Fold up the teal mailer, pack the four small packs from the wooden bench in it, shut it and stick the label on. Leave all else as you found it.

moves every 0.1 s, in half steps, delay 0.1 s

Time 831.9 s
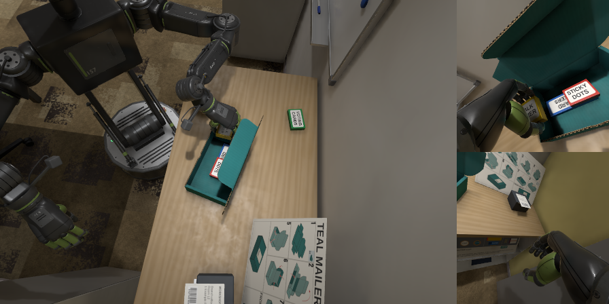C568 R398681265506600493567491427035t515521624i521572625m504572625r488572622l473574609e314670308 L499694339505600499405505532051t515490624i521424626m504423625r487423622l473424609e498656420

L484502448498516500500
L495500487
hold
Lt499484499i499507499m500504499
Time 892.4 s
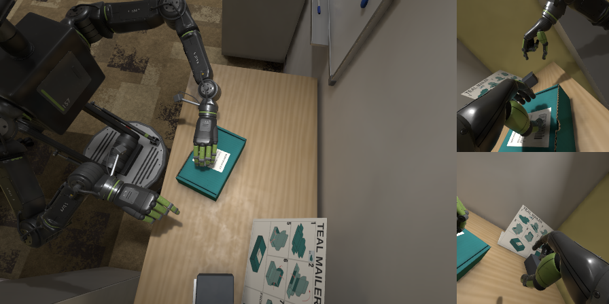C568 R459679277553582479576443470039t515510624i515584625m507544574r490540566l479539559e361700265 L480697324496588452507548588052t515487624i521421625m504421625r488420621l472418609e457647434

L497458503
L497464503t501497500
Lt501494500
hold
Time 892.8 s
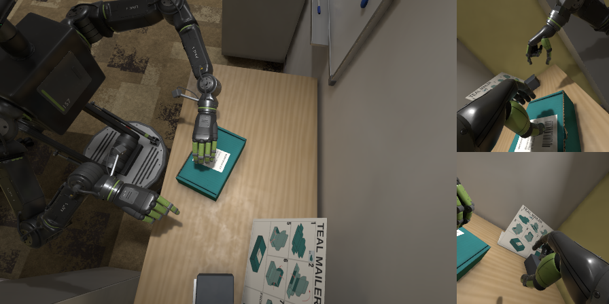C568 R458679277553582478576442470039t515510624i515584625m507544574r490540566l479539559e360700265 L480691324496588452507548587054t515489624i521421625m504421625r488420621l472418609e456643435

L500498500
hold
Lt500499500
hold
R497496505
R495494507 L501498504
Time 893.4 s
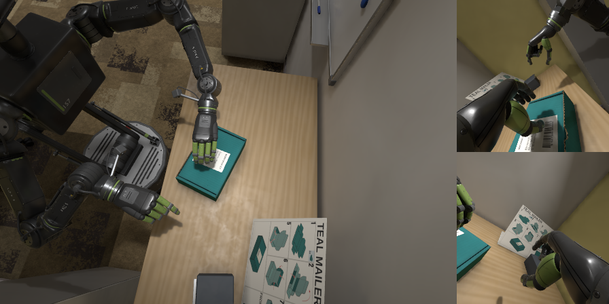C568 R458679277553582479576443470039t515510624i515584625m507544574r490540566l479539559e361700265 L480691324496588452507548587050t515486624i521421625m504421625r488420621l472418609e456643435

R495494507
hold
hold
L516488525500498500500t500504500i500496500m500496500r500496500l500496500
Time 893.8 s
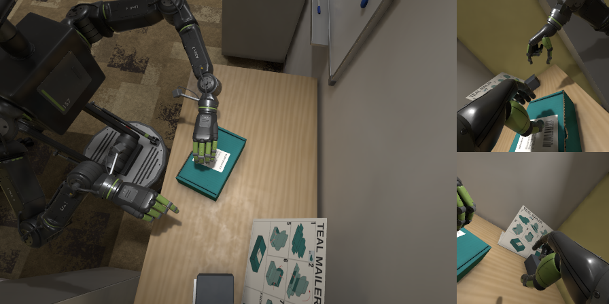C568 R458678278553582479576443470039t515510624i515584625m507544574r490540566l479539559e361700265 L480691324496588452507548587050t515486624i521421625m504421625r488420621l472418609e456643435

L534476552500496500500t500505500i500495500m500495500r500495500l501497500
L547468572500494500500l500498500
L555464580500492500500l500498500
L562460587500490500500
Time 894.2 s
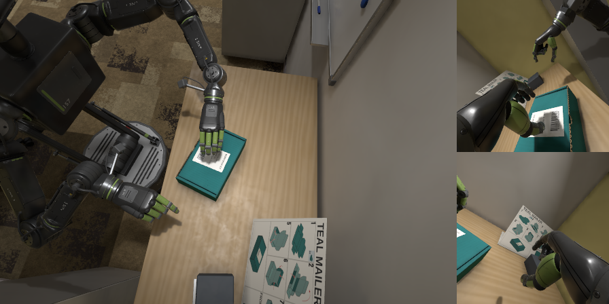C568 R458678278553582479576443470039t515510624i515584625m507544574r490540566l479539559e361700265 L489686336498588452504548587059t515490624i521416625m504416625r488415621l473415609e455641445

L563460591500492500500
L561462589500492500500
L557464582500492500500
L549468571500494500500
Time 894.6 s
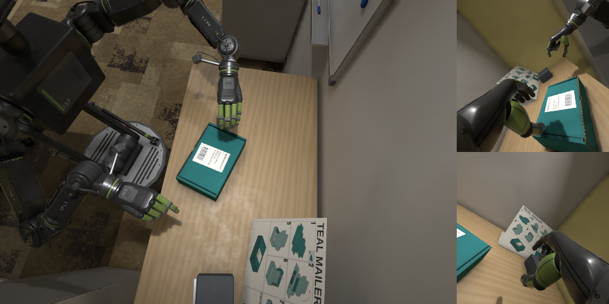C568 R458678278553582479576443470039t515510624i515584625m507544574r490540566l479539559e361700265 L503678356501587451498549587060t515491624i521416625m504416625r488415621l472413609e452640454

L539472557500494500500
L521484532
L506494509
hold
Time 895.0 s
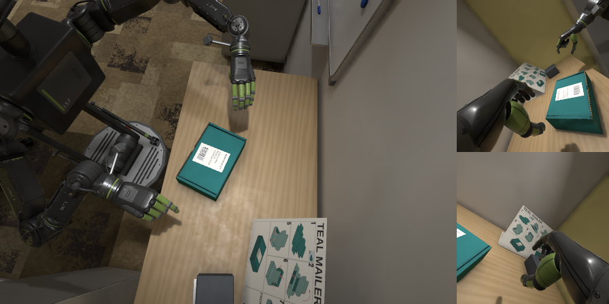C568 R458678278553582478576443470039t515510624i515584625m507544574r490540566l479539559e361700265 L510673366503587451495549587060t515491624i521416625m504416625r488415621l472413609e451640456

hold
hold
hold
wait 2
L496498499
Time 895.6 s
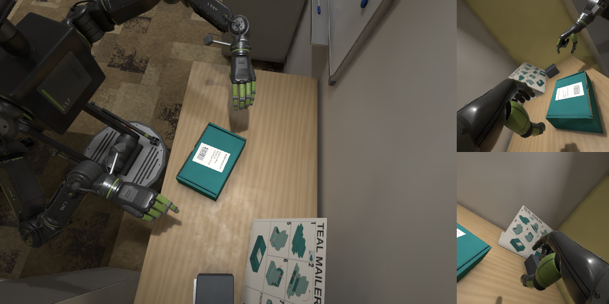C568 R458678278553582478576443470039t515510624i515584625m507544574r490540566l479539559e361700265 L510673366503587451495549587060t515491624i521416625m504416625r488415621l472413609e451640456

hold
L498498500
hold
hold
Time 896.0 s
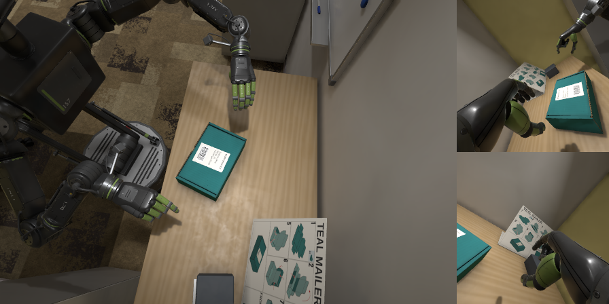C568 R458678278553582478576443470039t515510624i515584625m507544574r490540566l479539559e361700265 L510673365503587451495549587060t515491624i521416625m504416625r488415621l472413609e451640456

hold
hold
hold
hold
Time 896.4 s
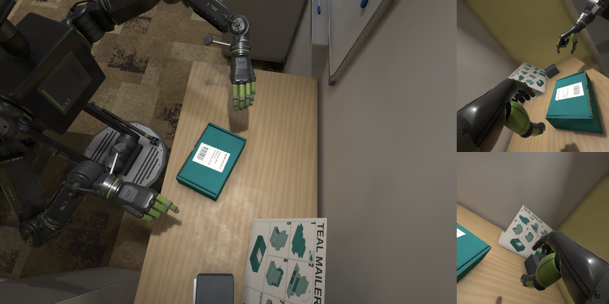C568 R458678278553582478576443470039t515510624i515584625m507544574r490540566l479539559e361700265 L510673365503587451495549587060t515491624i521416625m504416625r488415621l472413609e451640456

hold
hold
hold
hold
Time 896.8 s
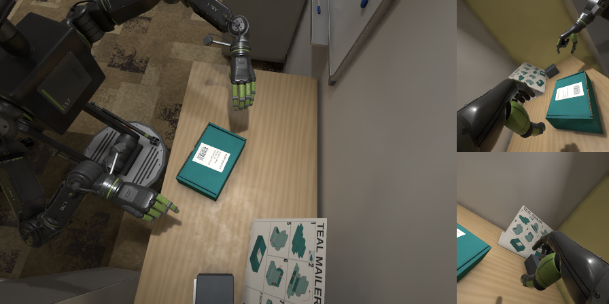C568 R458678278553582478576443470039t515510624i515584625m507544574r490540566l479539559e361700265 L510673365503587451495549587060t515491624i521416625m504416625r488415621l472413609e451640456

done
